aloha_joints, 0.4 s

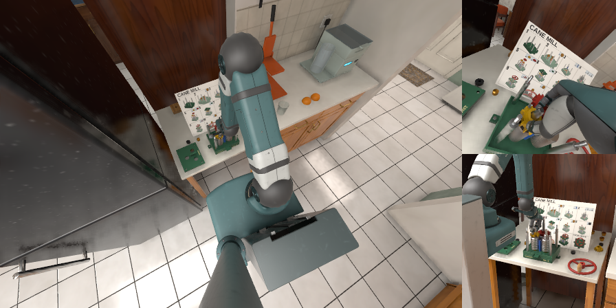R joints -2 42 134 -35 13, 505 38 160, 5 13 -99, 99 -14 3, 14, tips 15 26 124, 16 65 125, 6 45 63. Torso joints 858. Base. Camera -2 151 929, 41 -15 -90, -35 -94 0
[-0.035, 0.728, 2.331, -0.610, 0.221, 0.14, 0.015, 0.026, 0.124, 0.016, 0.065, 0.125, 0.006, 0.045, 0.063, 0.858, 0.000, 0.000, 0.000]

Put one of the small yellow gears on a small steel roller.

[-0.035, 0.744, 2.326, -0.621, 0.219, 0.00, 0.016, 0.037, 0.122, 0.017, 0.055, 0.123, 0.006, 0.045, 0.063, 0.858, 0.000, 0.000, 0.000]
